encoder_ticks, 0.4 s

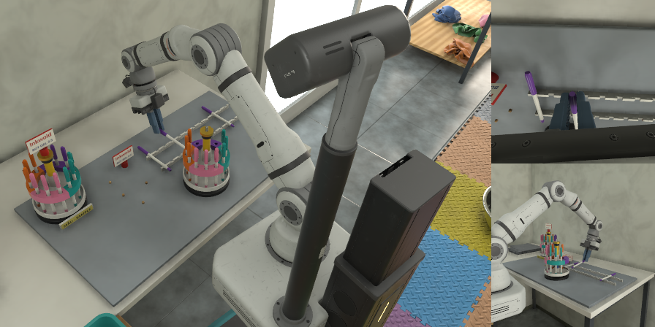R joints -5 47 78 1 76 -11, 619 54 67, -36 -2 -93, 25 -96 -8, 9. Torso joints 402. Base. Camera -361 610 1033, 51 -49 -70, -64 -76 6
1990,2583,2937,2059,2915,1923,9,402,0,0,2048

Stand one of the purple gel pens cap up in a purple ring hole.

2054,2454,3074,2137,2789,1693,6,402,0,0,2048
